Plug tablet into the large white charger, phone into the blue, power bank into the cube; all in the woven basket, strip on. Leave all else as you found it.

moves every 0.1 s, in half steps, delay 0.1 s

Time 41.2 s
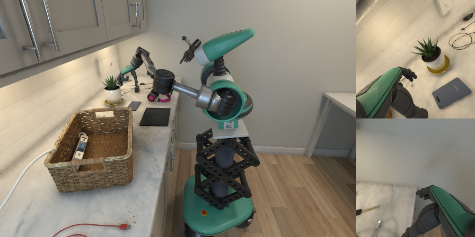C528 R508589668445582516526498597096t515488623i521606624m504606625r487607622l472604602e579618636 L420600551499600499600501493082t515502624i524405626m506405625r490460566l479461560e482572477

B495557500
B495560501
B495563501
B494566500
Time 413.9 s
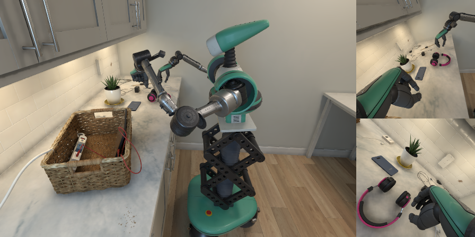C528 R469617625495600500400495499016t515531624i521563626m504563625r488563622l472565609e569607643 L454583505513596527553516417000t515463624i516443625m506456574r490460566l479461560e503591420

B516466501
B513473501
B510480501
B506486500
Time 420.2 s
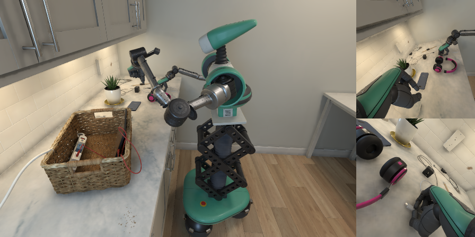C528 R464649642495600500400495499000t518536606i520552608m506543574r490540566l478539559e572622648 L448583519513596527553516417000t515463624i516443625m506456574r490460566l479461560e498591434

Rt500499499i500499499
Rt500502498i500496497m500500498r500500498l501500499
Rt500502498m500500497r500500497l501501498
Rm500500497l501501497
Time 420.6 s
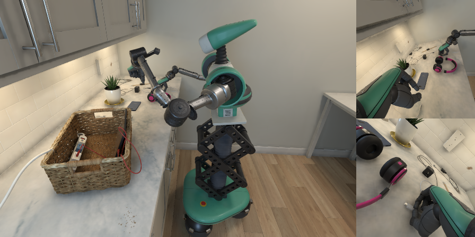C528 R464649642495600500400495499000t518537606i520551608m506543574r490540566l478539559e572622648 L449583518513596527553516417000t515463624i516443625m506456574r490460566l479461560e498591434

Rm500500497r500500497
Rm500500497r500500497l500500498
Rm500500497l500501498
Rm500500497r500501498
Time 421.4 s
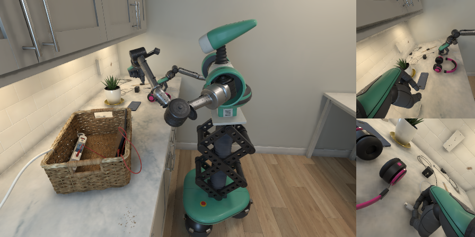C528 R464647642495600500400495499000t518536606i519551607m506544567r490541560l479541554e571621649 L448583519513596527553516417000t515463624i516443625m506456574r490460566l479461560e498591434

R501468497
R500466500e492482512
R500474500
hold
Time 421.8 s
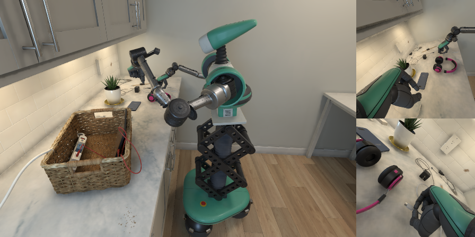C528 R464641641494600500400494499000t518536606i519551607m506544567r490541560l479541554e570619650 L448583518513596527553516417000t515463624i516443625m506456574r490460566l479461560e498591434

hold
hold
R471484500503502501500t501504498i501496498 L487522519498508505500t500504500i499496500
R443472500t500506497i501494497m500501499r500501498l500500499 L476546538496516511500t500510500i499490500
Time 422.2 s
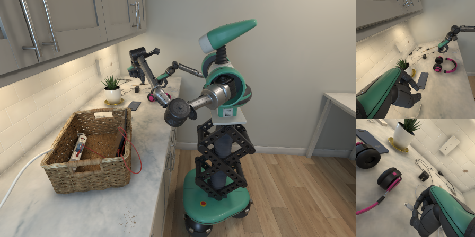C528 R464640641495600500400495500000t518536606i519551607m506544567r490541560l479541554e568617652 L448583519512596527553516417000t515463624i516443625m506456574r490460566l479461560e497592435

R429468500503504503500t501509496i502492495m500501498l500500498 L466558546494520511500t500515500i499485500
R428472496503504503500t501511495i502490494m500501497r500501497e434464515 L466558546492520512500t500518500i499482500
R430474491504506505500t502513493i503488492l500501498e431482503 L469556547492520512500t500518500i499482500
R432478485504506505500t502514492i503487491m500500498r500501498e427502490 L471556547495520513500t500517500i500484500
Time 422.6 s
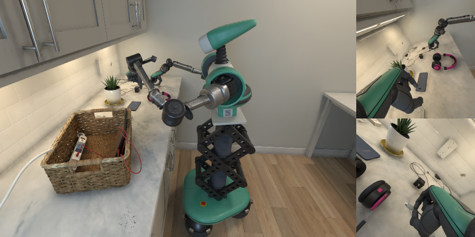C528 R451634641494600502400494501000t518537606i519550608m506545565r490542558l478541553e558610656 L442594527509597521541516410019t515477624i515429625m506456574r490460566l479461560e493595441

R432486477505506506500t502516490i503485489 L470556545495520513500
R430490468507506506500t502518489i504484488l500500499 L470556545495520513500
R436500457507506506500r499500499 L470556545495520513500
R446504446507506506500 L470556545493520514500
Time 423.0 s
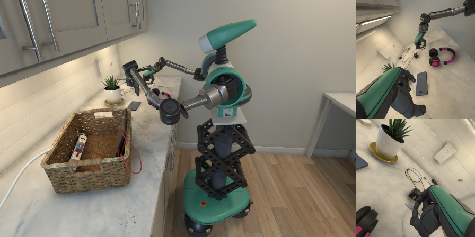C528 R436631637491599507401491505000t518537607i519550608m506545563r490543557l478542551e542612652 L435606537503599516525515404043t515493625i515413625m506456574r490460566l479461560e489598451

R460510437507506506500i504484487 L470556545493520514500
R472514431507506506500 L470554545495520513500
R479522426506506504500 L470554545495520513500
R483528420506504504500 L470556545493518514500
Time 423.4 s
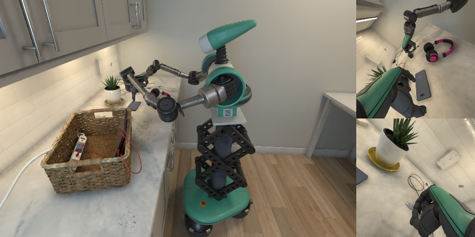C528 R426633622488598513401487509000t518537607i519550608m506545563r489543556l478542551e529618642 L427620547495599512507512401044t515494624i515413625m506456574r490460566l479461560e486601465

R486536414503502503500 L470556545493518514500
R493540417 L471552542494518511500
R497526446 L484532527497512508500
hold
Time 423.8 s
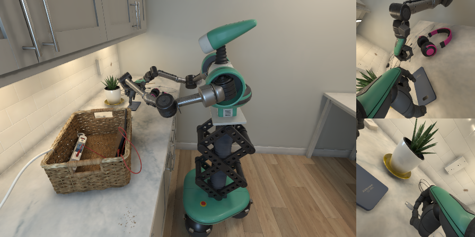C528 R423641605487598515402485510000t518537607i519550608m506545563r489543556l478542551e524623635 L421632556488599508493507401044t515494624i515413625m506456574r490460566l479461560e484601477

R501500497 L500498500
hold
hold
hold
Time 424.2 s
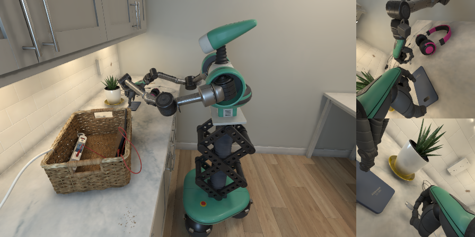C528 R423641604487598515402485510000t518537607i519550608m506545563r489543556l478542551e524624635 L421632557487599508492507401044t515494624i515413625m506456574r490460566l479461560e484601477

hold
hold
L499500498
hold
hold
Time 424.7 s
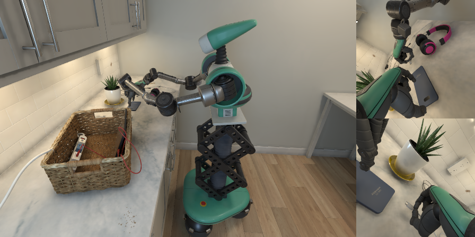C528 R423641604487598515402485510000t518537607i519550608m506545563r489543556l478542551e524624635 L421632556487599508492507401044t515494624i515413625m506456574r490460566l479461560e484601477

hold
R501508493498502501500 L499520498500502500500
R503518488496502500500 L498538496
R502520486494500501500 L499540498500502500500
R501516488 L501530502
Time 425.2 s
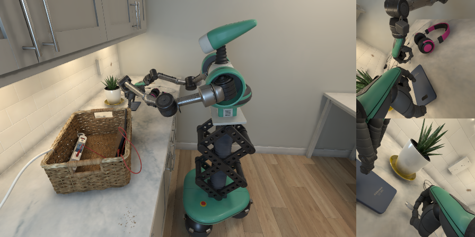C528 R424643602487598514402485511000t518537607i519550608m506545563r489543556l478542551e524625634 L420636556487599508491507401044t515494624i515413625m506456574r490460566l479461560e485602477

R502514490496500500500 L501516506
R503514492496500500500 L502510508
R502508495 L502510508
R500504496 L502516504e500500500
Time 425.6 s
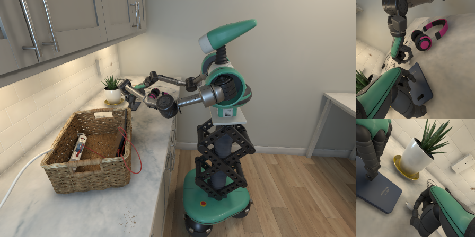C528 R424646600487599511402485512000t518537607i519550608m506545563r489543556l478542551e526626633 L420640557487599509491507401044t515494624i515413625m506456574r490460566l479461560e485604478

R500502496 L501520502
L500526500i500499500
R497502499 L500526500
hold
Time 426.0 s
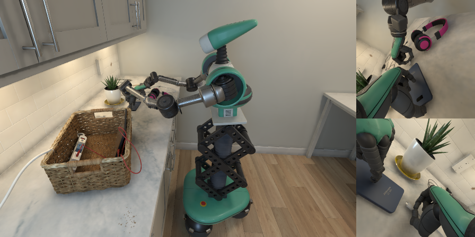C528 R424647599486598510402485512000t518537607i519550608m506545563r489543556l478542551e526626633 L421642558486598511491510401044t514494624i514414625m506456574r490460566l479461560e486604478

Li502499501
Lt501499500i502498501
hold
L498526501495500498500t501499500
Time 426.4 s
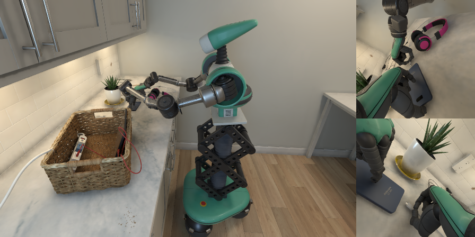C528 R424647599486599510402485512000t518537607i519550608m506545563r489543556l478542551e526627633 L421642558486598511491510401044t515494624i514414625m506456574r490460566l479461560e486604478

R495502504 Li502498501
R494504505 Lt501499500
L500526500
Li502497500
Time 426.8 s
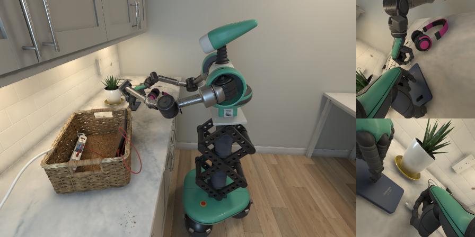C528 R424647599486598510402485512000t518537607i519550608m506545563r489543556l478542551e526626633 L420641558486598512491510401044t515494624i514414626m506456574r490460566l479461560e486604478

hold
hold
R498502496507496492500
R498504490516492486500
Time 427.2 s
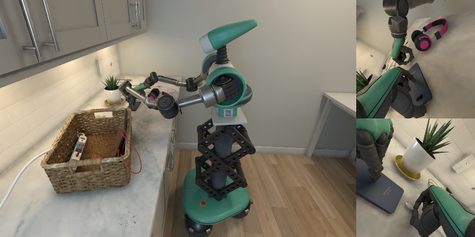C528 R424647600487599511402485511000t518537607i519550608m506545563r489543556l478542551e525627633 L420642558486598511491510401044t515494624i515413625m506456574r490460566l479461560e486605478

R495502489516492488500 Li503497500
R494500492511494490500
R495500494
R497502497
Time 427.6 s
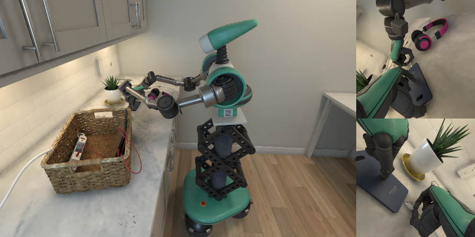C528 R424647597494598520400493505000t518537607i519550608m506545563r489543556l478542551e520625630 L420642558486598511491510401044t515494624i515412625m506456574r490460566l479461560e486604478

R497504499
R497502499500500500500 Li502498501
R496502500
hold
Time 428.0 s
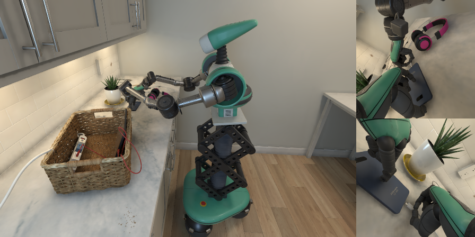C528 R424647597494598520400493505000t518537607i519550608m506545563r489543556l478542551e520625630 L420642558486598511491510401044t515494624i515413625m506456574r490460566l479461560e486604478

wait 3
R496504502 Lt502499501
hold
hold
R497502499 Lt503500500
